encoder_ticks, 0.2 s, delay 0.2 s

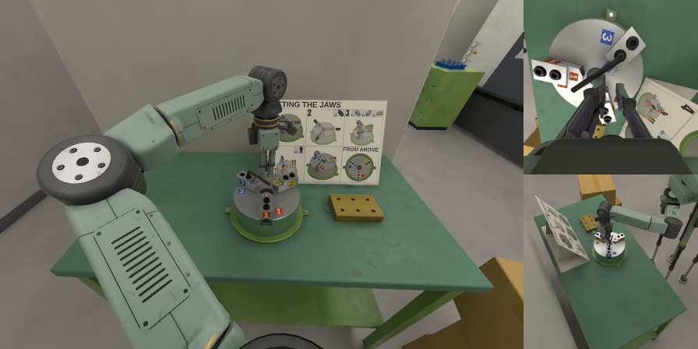R joints -66 113 80 95 66 97 31, 709 121 161, 0 1 -100, 90 43 0, 17. Torso joints 607. Base. Camera 240 20 528, 76 18 -63, 23 -97 0
1299,3334,2962,3133,2802,3151,2405,17,607,0,0,2048

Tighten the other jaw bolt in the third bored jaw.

1154,3319,2917,3226,2790,3159,2368,17,607,0,0,2048
